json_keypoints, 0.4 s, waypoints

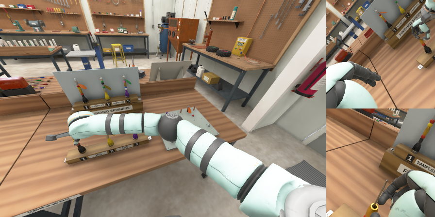R 548 218 114, -6 41 -91, 99 14 0, 9, tips 15 23 90, 15 51 92, 6 38 53. L 308 402 318, 0 0 -100, -100 0 0, 81, tips 13 10 103, 18 -89 104, 3 -90 105. Base. Head -20 32. Camera 153 -28 550, 72 -30 -63, -34 -94 5
{"right": {"points": [555.1, 168.2, 223.3, 533.4, 215.6, 114.3, 562.0, 219.6, 114.2], "thumb": [14.5, 22.9, 90.2], "index": [15.2, 50.9, 91.8], "middle": [5.7, 37.7, 52.8]}, "left": {"points": [307.8, 402.1, 437.6, 257.3, 401.9, 317.7, 357.9, 401.7, 317.5], "thumb": [12.7, 10.3, 103.3], "index": [17.8, -89.0, 104.3], "middle": [3.4, -89.5, 105.3]}, "base": [0.0, 0.0, 0.000], "head": [-0.352, 0.551]}

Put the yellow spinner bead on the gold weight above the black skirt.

{"right": {"points": [560.2, 118.8, 287.8, 537.7, 166.6, 178.7, 571.2, 170.2, 178.7], "thumb": [14.4, 20.9, 90.2], "index": [14.2, 57.4, 91.8], "middle": [5.7, 36.3, 61.2]}, "left": {"points": [307.8, 401.8, 437.7, 257.3, 401.7, 317.8, 357.9, 401.6, 317.6]}, "base": [-0.1, 0.0, 0.000]}
